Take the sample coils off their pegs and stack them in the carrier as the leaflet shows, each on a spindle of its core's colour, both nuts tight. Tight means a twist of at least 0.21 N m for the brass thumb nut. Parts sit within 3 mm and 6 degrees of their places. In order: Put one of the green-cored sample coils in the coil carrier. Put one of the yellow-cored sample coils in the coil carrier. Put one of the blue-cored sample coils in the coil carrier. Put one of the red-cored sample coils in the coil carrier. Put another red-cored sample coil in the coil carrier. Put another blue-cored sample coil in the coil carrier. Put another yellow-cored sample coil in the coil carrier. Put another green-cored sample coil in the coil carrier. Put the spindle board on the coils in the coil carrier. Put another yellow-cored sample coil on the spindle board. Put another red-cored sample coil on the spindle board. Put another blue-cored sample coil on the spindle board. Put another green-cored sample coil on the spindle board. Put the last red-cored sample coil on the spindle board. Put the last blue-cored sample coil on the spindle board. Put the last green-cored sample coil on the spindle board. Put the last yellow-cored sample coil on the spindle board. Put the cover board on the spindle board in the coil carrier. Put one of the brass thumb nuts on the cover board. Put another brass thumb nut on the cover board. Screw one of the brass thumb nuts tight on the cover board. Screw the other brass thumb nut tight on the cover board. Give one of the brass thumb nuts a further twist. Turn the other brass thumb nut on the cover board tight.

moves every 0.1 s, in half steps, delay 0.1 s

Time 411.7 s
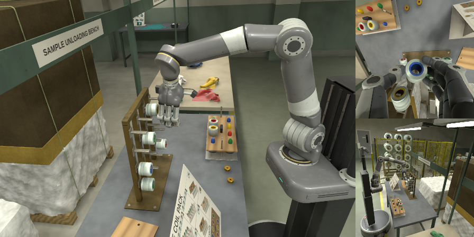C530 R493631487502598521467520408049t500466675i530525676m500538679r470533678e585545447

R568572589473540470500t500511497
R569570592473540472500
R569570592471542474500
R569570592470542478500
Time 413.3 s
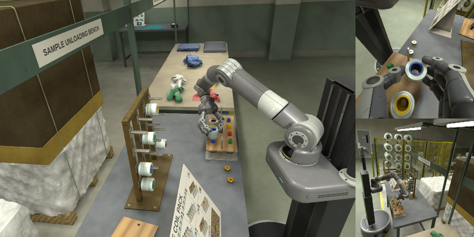C530 R542685543515560421402496479049t500466675i530526676m500538679r470532678e555594516

hold
hold
hold
R498498500
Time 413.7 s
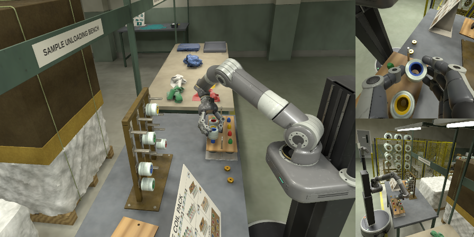C530 R542685543515560422402497478049t500466675i530526676m500538679r470532678e554594515

hold
hold
R500498498
hold
hold
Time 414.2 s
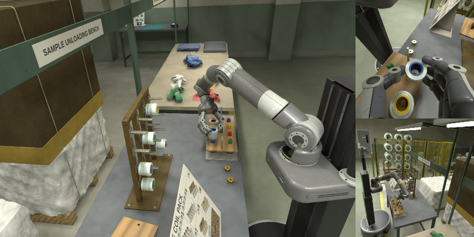C530 R542685543515560422402497478049t500466675i530526676m500538679r470532678e554593515

R500512500504502501500
R500524498506502499500
R501528496504500499500
R500528500
